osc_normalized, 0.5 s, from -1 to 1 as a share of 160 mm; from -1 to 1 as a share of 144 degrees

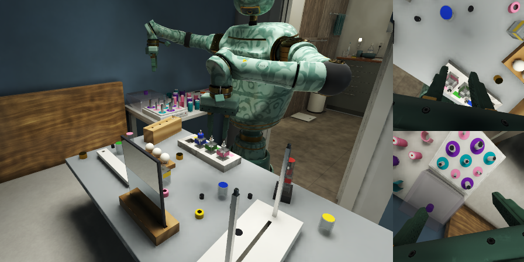R 377 -465 1056, -1 0 -100, 42 91 0, 110. L 457 318 970, 0 0 -100, 65 -76 0, 36. Base. Camera 853 868 1275, -46 -79 -41, -87 49 2

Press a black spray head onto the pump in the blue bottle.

[0.000, 0.000, 0.000, 0.000, 0.000, 0.000, -1.00, 0.120, 0.477, 0.029, 0.002, -0.001, 0.272, 0.35, 0.000, 0.000, 0.000]
